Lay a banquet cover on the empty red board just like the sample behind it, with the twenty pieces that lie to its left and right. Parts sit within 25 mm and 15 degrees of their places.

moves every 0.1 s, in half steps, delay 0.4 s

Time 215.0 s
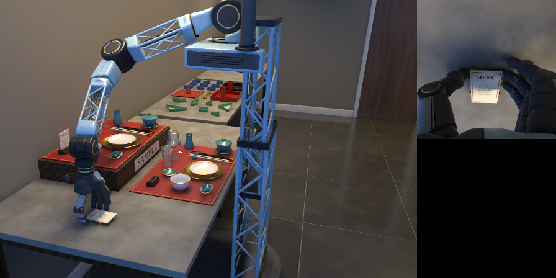C522 R389704562501600502533498594073t500451676i530551678m500548678r470551678e404567654

Rt500505500
hold
Rt500506499
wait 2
R500482500t500501500m500497499
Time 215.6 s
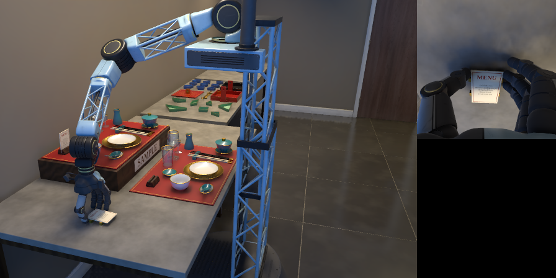C522 R389703562501600502533498594067t500456676i530551678m500546678r470551678e404567654

R500458500499500496500
R499430502493500481500
R497414505488500466500m500497500
R493406504487500464500
R499412506489500470500t500501500m500498500e502490549
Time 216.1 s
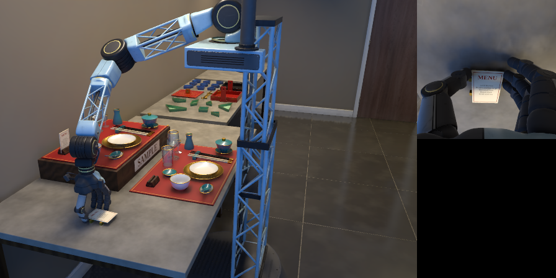C522 R389701562501600502533498594067t500457676i530551678m500547678r470551678e403564655

R523432525495500487500
R543454551502498501500
R561468574507498513500
R567476583506498517500
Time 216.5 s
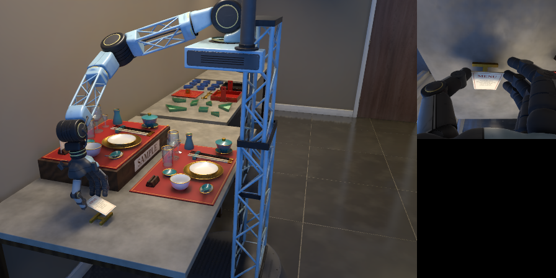C522 R388684562520598495532498595067t500456676i530551678m500547678r470551678e402560665

R573482587506498517500e505452573
R573484587508500517500e508458566
R573486589508500517500e510464557
R575488587509498518500e511468555
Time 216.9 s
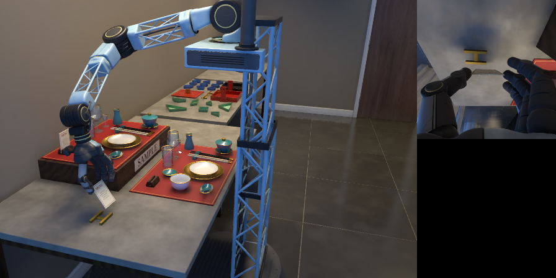C522 R397674574517598496532498595068t500456676i530551678m500547678r470551678e401550679

R575490587509498518500e514480550
R573490587509498518500e516486548
R571492588510500516500e514488542
R573494587508500517500e518498539
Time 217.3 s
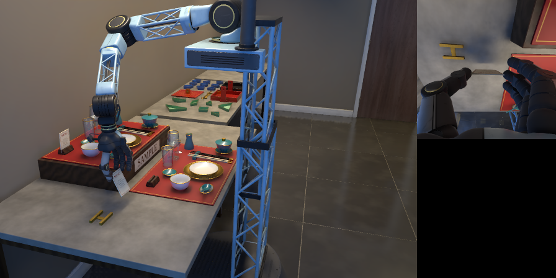C522 R412671592504600500531498595068t500456676i530551678m500547678r470551678e404542693

R572500585509498518500e518508539
R569504580509498518500e519522535
R554512561507500513500
R534518539506500507500
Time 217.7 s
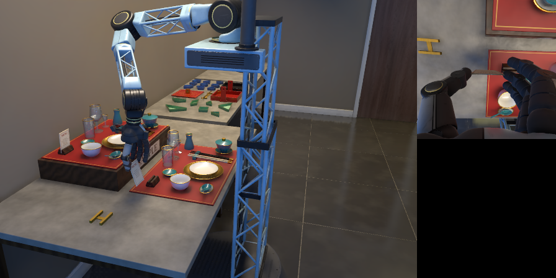C522 R425669609492600505531498595068t500456676i530551678m500547678r470551678e406540701

R515514519503500503500
R505506505502500501500
hold
R500500500
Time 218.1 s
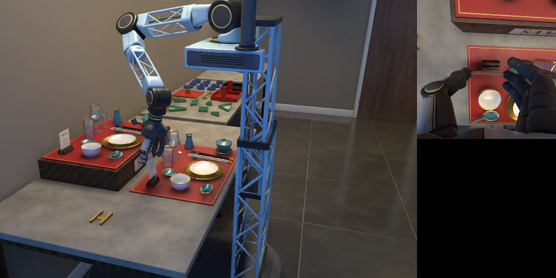C522 R439671626479597509531497595068t500456676i530551678m500547678r470551678e411544709

hold
R500502500503500505500
R502504500505498513500
R506506499509498520500
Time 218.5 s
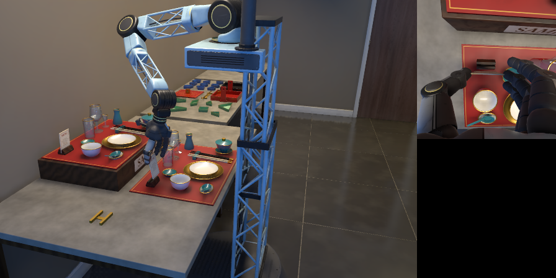C522 R440672627478597511530497595068t500456676i530551678m500547678r470551678e411545709

R506506499510498524500
R506506499510498522500
R504504499506498517500
R502506500504498509500
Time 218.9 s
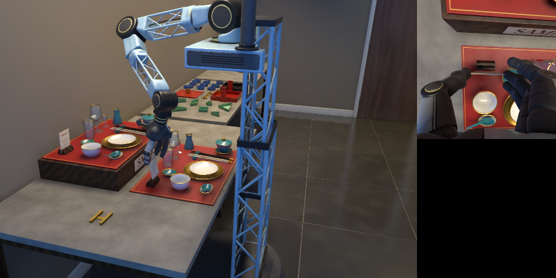C522 R440672627474596512530496595068t500456676i530551678m500547678r470551678e410547706

R500510500
R500510500
R500510500
R500514500
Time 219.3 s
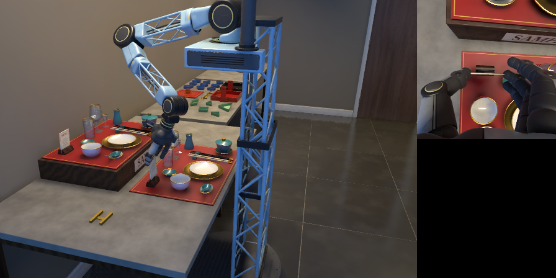C522 R441673627459590517529495596068t500456676i530551678m500547678r470551678e408556697

R500518500
R502522500
R500522502
R500516502
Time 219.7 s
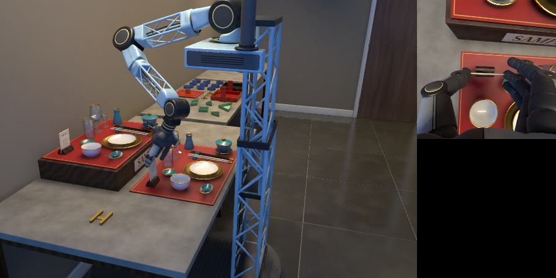C522 R441675627459589518529494596068t500456676i530551678m500547678r470551678e408557696

hold
hold
hold
R500492500
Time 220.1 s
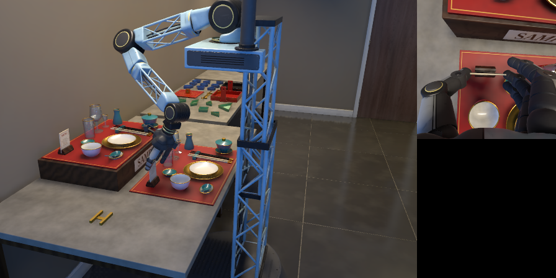C522 R441680627459589518529494596068t500456676i530551678m500547678r470551678e409560695

R500482500
R500478500
R500480500
hold
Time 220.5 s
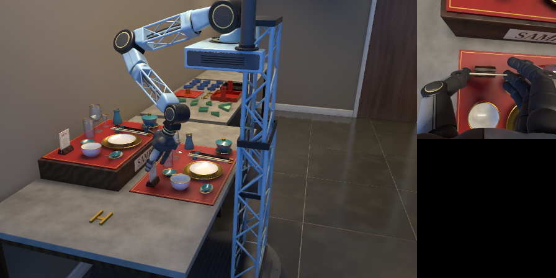C522 R441680627459589518529494596068t500456676i530551678m500547678r470551678e409560695

R500496500
hold
hold
R500504500501500504500
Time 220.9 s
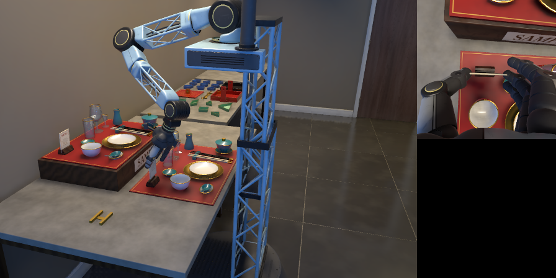C522 R441676627459589518529494596068t500456676i530551678m500547678r470551678e408558696

R500506500501500506500
R502508500503502505500
R502508500503502505500
R500510500
R500512500
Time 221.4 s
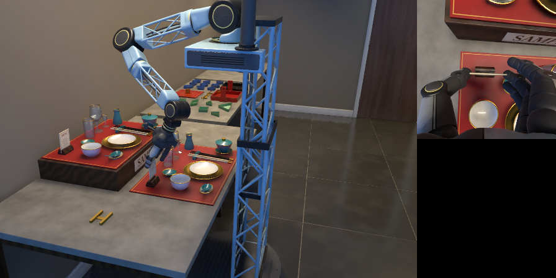C522 R441677627457588518529495596068t500456676i530551678m500547678r470551678e408559695

R500510500
R500510500
R500512500
R500518500
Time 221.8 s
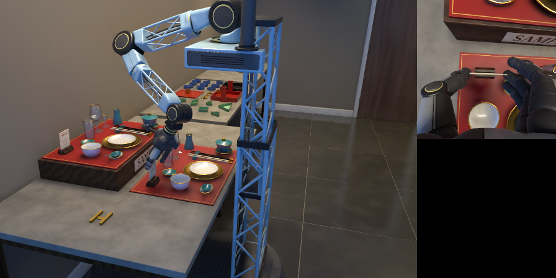C522 R441679627455587520530494595068t500456676i530551678m500547678r470551678e408562692

R500522500
R500522500
R502514501
hold
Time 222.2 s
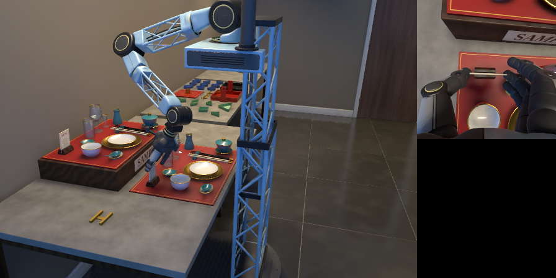C522 R441681627455587520530494595068t500456676i530551678m500547678r470551678e409563692

hold
R500500500
Rt500501500m500498500
Rm500499500
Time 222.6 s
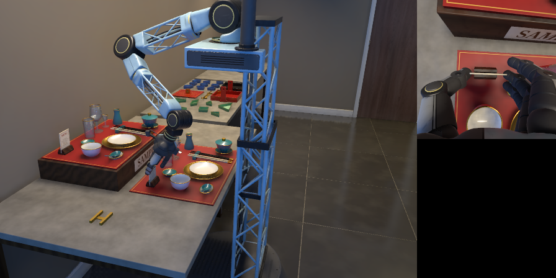C522 R441685627455587520530494595068t500456676i530551678m500547678r470551678e409566691

R500502500t500499500m500501500
Ri500501500r500501500
Rt500498500i500502500m500501500r500502500
Rt500498500m500501500
Rt500496500i500504500m500503500r500504500
Rt500491500i500507500m500507500r500507500
